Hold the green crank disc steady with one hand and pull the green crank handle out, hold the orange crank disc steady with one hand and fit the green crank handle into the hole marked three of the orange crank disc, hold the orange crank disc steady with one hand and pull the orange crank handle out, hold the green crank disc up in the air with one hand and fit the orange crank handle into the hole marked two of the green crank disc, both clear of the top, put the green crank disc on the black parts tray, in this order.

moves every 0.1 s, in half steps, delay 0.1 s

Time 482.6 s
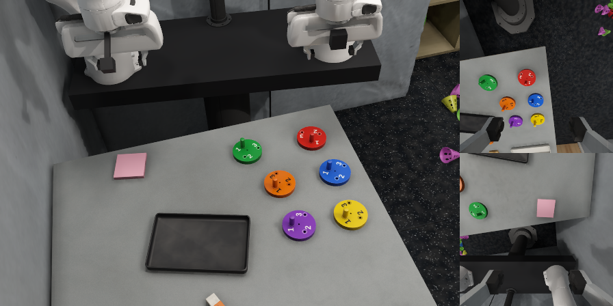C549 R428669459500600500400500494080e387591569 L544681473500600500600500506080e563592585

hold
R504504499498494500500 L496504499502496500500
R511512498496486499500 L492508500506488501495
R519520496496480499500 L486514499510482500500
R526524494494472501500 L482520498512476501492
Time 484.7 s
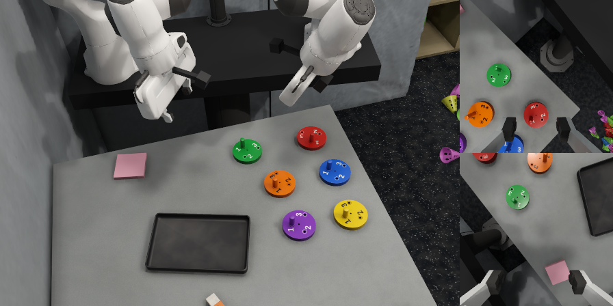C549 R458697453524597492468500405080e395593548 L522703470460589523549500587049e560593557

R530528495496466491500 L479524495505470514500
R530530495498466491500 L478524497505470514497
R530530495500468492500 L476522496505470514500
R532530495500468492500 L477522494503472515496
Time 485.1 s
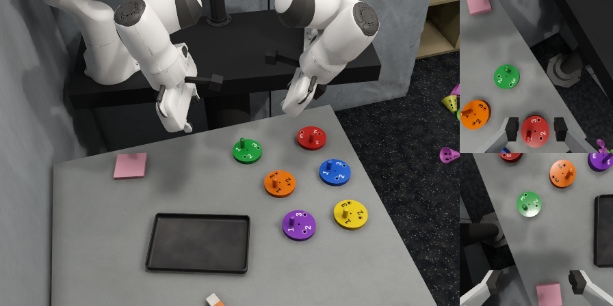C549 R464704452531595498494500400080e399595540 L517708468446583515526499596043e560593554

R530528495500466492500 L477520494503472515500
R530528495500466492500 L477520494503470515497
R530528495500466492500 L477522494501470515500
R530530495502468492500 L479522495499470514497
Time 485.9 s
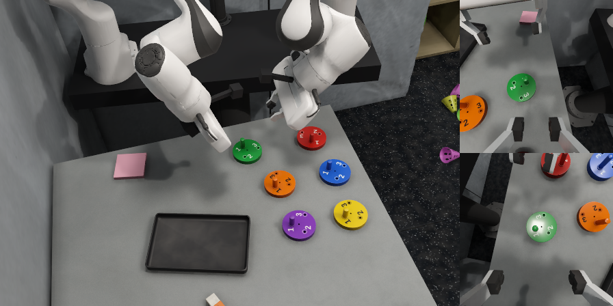C549 R478717450537591520547500412080e407605523 L507718466428568486481500598030e557596547

R530530495504466493500 L479522493497470514500
R530528497504468493500 L479522493495470513497
R528528495506468493500 L481522493495472513500
R526528496506468493500 L481520495495472513500
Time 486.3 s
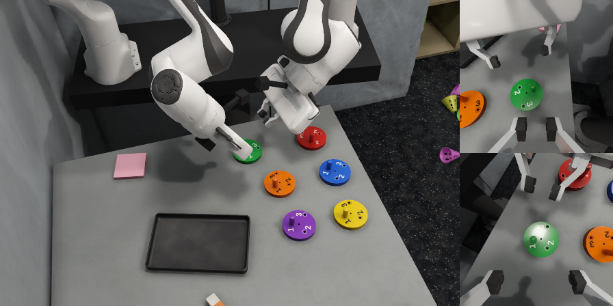C549 R484723450536588531566500425080e409610516 L503722464427561469461501592023e555597543

R522524495505474495500 L483516494495476511500
R515516497503482497500 L486512497496484507500
R511508498500490498500 L495506497499490504500
R504504501
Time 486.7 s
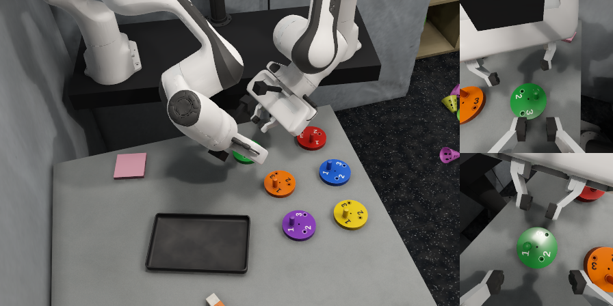C549 R488727449531586540579500438080e412618509 L500726463429555456447500585023e554600539

L500500500500500502500
hold
hold
R503510503 L489506493
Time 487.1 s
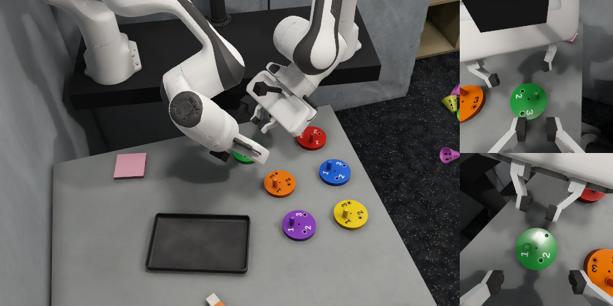C549 R488728449531586540579500439080e412618509 L500726463429554455446500584023e554600538

R510528509 L473516483
R513540514 L464524479
R511540515 L464526479
R508530510 L471524483
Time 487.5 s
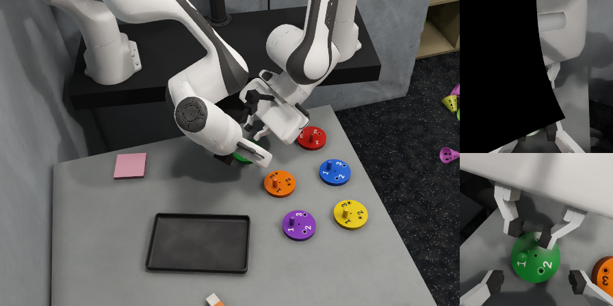C549 R491735451531586540579500439080e414621507 L493731459429554455447500585023e551604531

R504520507 L480518489
R503510505 L489510493
R503508505 L493508496
R501508502 L497506497
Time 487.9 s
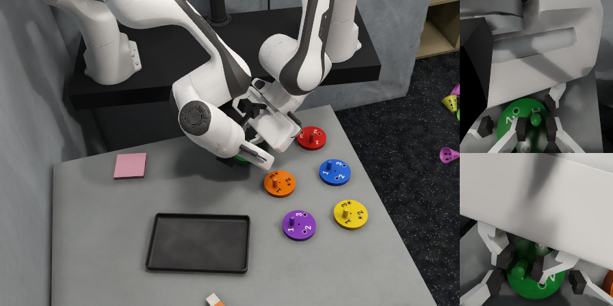C549 R492738452532586540579500439080e415622506 L490733457429554455447500584023e550607528

R501506502 L496504499
hold
R501502502
R500500500500500500460 L500500500500500500477
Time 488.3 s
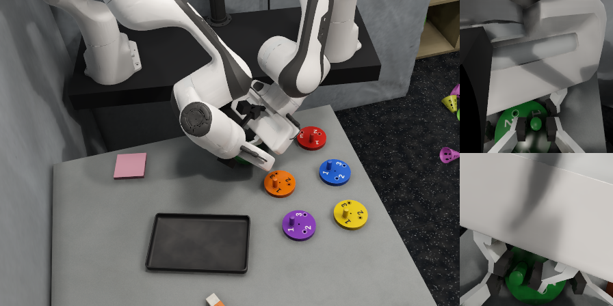C549 R492739453531586540579500439080e415623506 L489734457429554455447500584023e549608527

R500500500500500500460
R500500500500500500460e505500503
Re505500503
R500500500
R499500498500500500490
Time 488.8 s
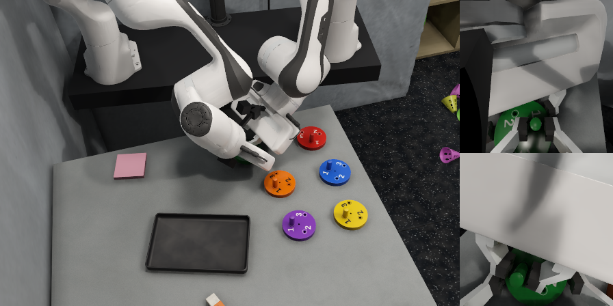C549 R492739453531586540579500439074e416623506 L489734456429554455446500584011e549608527

R500500498500500500490
R500500500500500500490
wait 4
R500502498
R500504498
R500506500
R500508500
R498510500 L500498502
L500494502
L500490502
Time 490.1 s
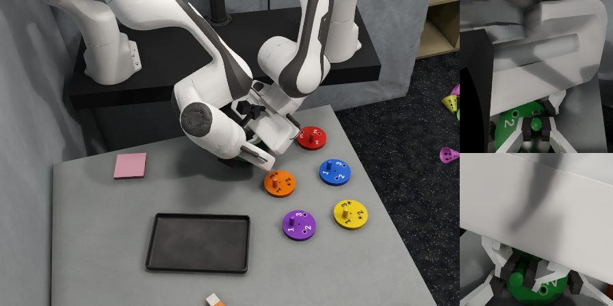C549 R492739453531586541579500439073e416623506 L489734456429554455446500584011e549608527

L500486502
R498506500 L500482502
R498502500 L500482502
hold
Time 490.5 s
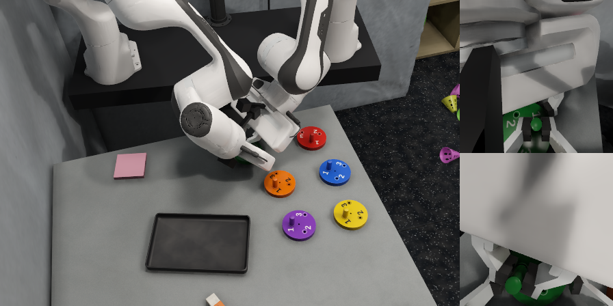C549 R492739453532586541579500439073e416623506 L489731457429554455447500585011e550606529

R500502500
L500500498
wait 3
R500502500500500500510
hold
hold
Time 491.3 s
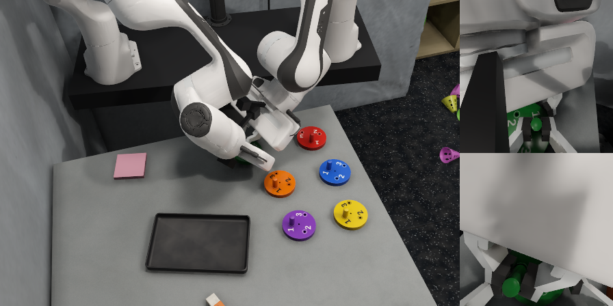C549 R492739453532586541579500439073e416623506 L489731457429554455447500585011e550606529

hold
hold
hold
R499488498 L511498507
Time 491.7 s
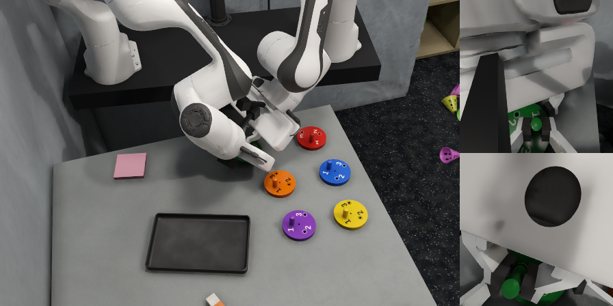C549 R492739453531586541579500439080e416623506 L489731457429554455447500585011e550606529

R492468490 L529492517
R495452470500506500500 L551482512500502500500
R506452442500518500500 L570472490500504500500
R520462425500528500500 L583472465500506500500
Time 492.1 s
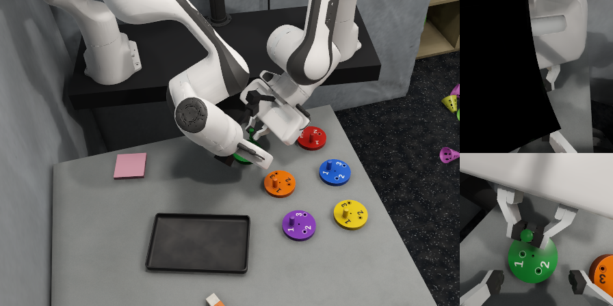C549 R491732448533586539577500436080e414621507 L497728459429554456447500585011e552603533

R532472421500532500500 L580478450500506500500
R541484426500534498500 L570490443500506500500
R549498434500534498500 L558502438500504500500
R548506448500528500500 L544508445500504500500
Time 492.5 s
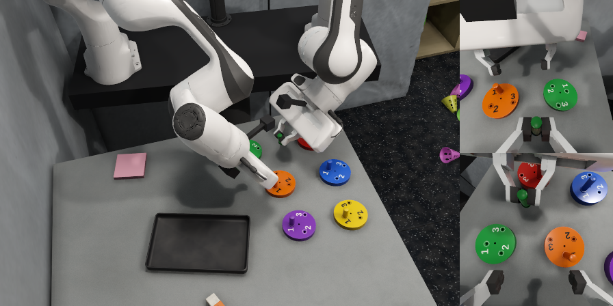C549 R500727429543586529556501417080e417629502 L516725446426555460452500588011e560603532

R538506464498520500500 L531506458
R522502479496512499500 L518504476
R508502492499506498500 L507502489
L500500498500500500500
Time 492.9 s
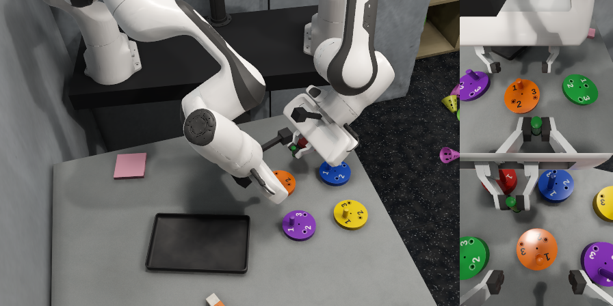C549 R506727424545586524547500412080e420634501 L520726440426555461453500588011e561605528

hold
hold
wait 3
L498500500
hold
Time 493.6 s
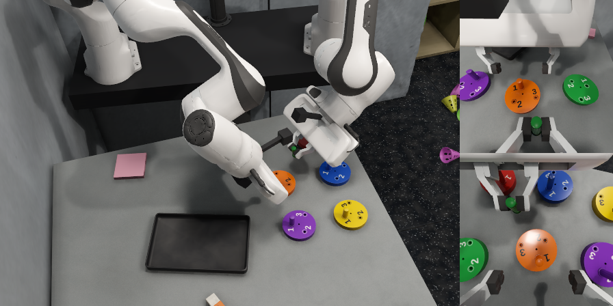C549 R506728424546585524547500411080e420634501 L520726440426555461453500588011e561605528

hold
R500500498
R502502499
R507522504 L498500500
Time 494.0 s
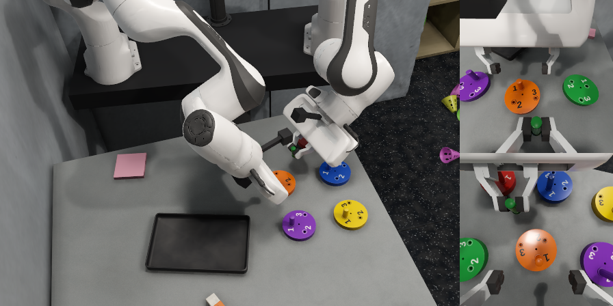C549 R506727424546586524546500411080e420634501 L520726440426555461453500588011e561605528

R515542508 L497502497
R516548510e521526497 L495504497
R515536506e518520500 L497504497
R513522505e509514498
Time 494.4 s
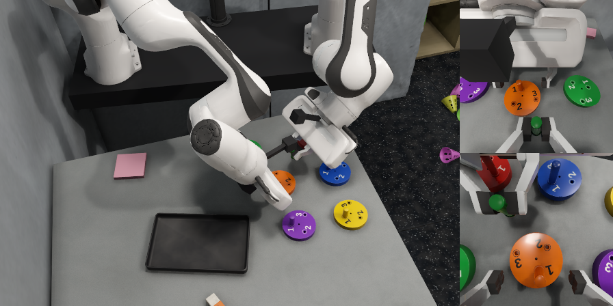C549 R509736426546585524547500412080e424639500 L519726439426554461453500588011e561606527

R505516503
R503508503
R504504501
hold
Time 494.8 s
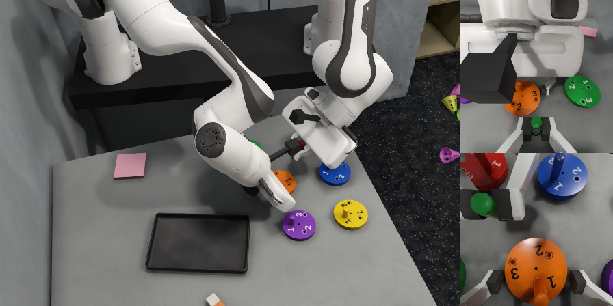C549 R510739426546586524547500411080e424640499 L519726439426554461453500588011e561606527

hold
R500500500500500500460
R500500500500500500460
R500500500500500500460
hold
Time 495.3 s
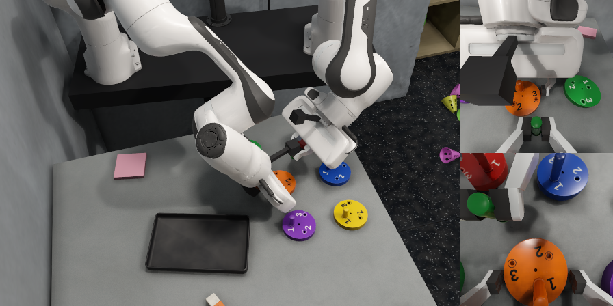C549 R510739426546586524547500412078e424641499 L519726439426555461453500588011e561606527

R500500500500500500490
R500500500500500500490
R500500500500500500490
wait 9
L487508493
L473518485
L464522481
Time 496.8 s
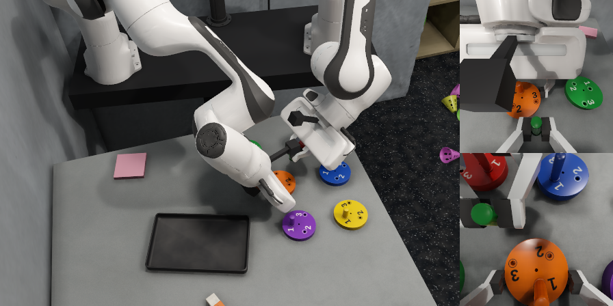C549 R510739426546586524547500411073e424640499 L516728437426555461454499589011e560608524

L468516480
L473510485
L480506491
L489504495
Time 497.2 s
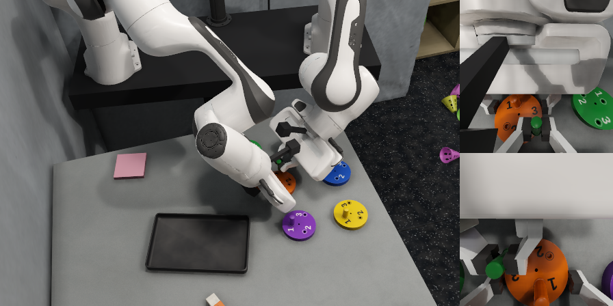C549 R510739426546586524547500412073e424641499 L511731434426555461453500588011e558611521

hold
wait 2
L500502500
L500506500
L500508500
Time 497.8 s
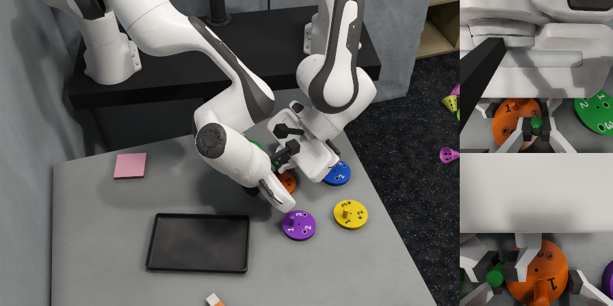C549 R510739426546586524547500411073e424641499 L510732434426555461453500588011e558612520

L500508500
hold
hold
L500510500
L500508500
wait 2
L500506500
L500506502
L501506502
L502506500
L502506499
hold
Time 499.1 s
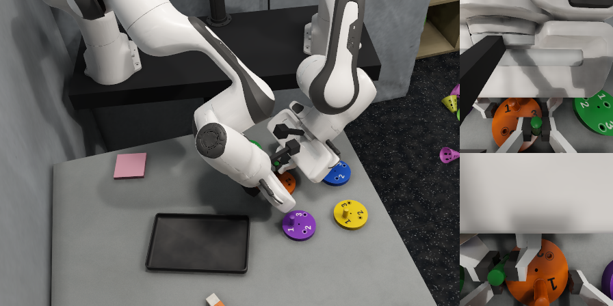C549 R510739426546586524547500412073e424641499 L510732434426554461453500588011e558612520

L501506496
hold
L499506498
L498506500
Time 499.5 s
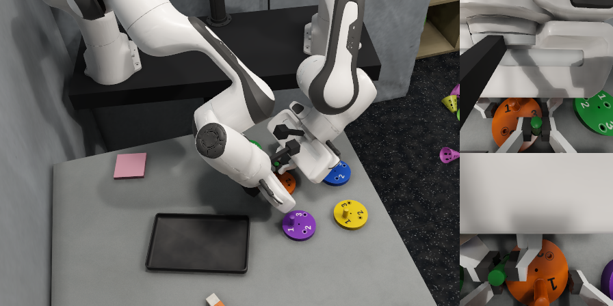C549 R510739426546586524546500411073e424641499 L510732433426555461453500588011e558612520

L496506501
hold
L495506503
L497506505
L496506507
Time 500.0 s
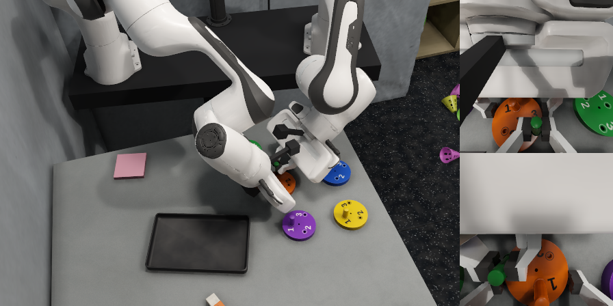C549 R510739426546586524547500412073e424641499 L509732434426554461453500588011e558611520

L499506506
hold
L501508504
L503508503
hold
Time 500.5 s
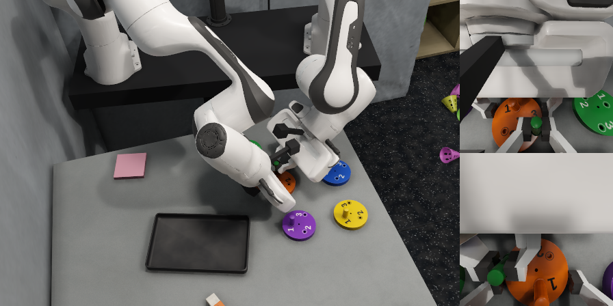C549 R510739427546586524547500412073e424640499 L509732434426554461453500588011e558611520

L504508501
L506506499
L507508498
L505508497
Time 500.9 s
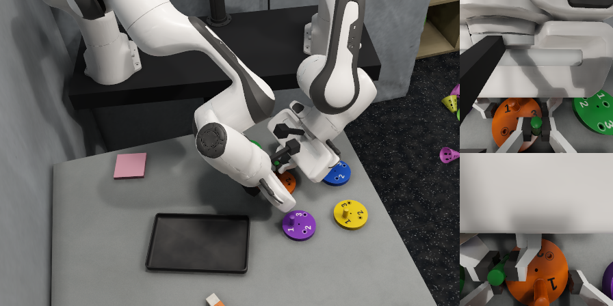C549 R510739427546586524547500412073e424640499 L510732434425554461454500589011e558611520

L503506495
L503506495
L503506495
L503506497
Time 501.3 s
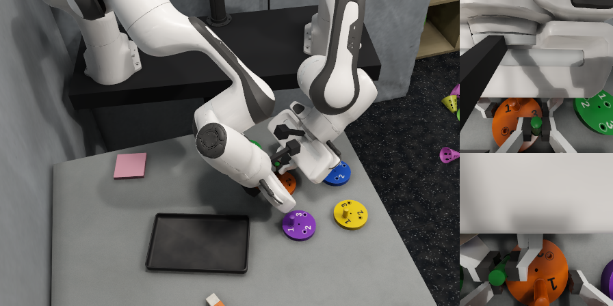C549 R510739426546585524546500411073e424641499 L510732433426554461453500588011e558612520

L500508498
hold
L499506498
L496506499
L494506501
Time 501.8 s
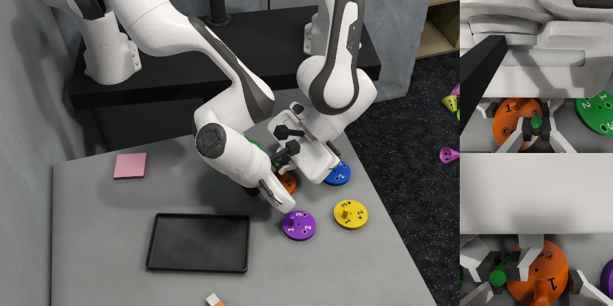C549 R510739426546586524546500411073e424641499 L510732433426555461453500588011e558612520

L493506502
L493506504
L492506506
L492506506
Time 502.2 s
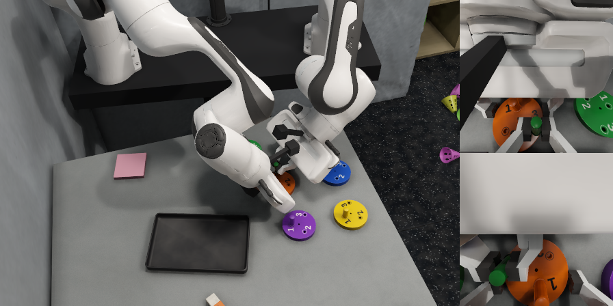C549 R510739426546586524547500412073e424641499 L509732433426555460453500588011e558612520

L492506508
L494506509
L498506508
L501508506
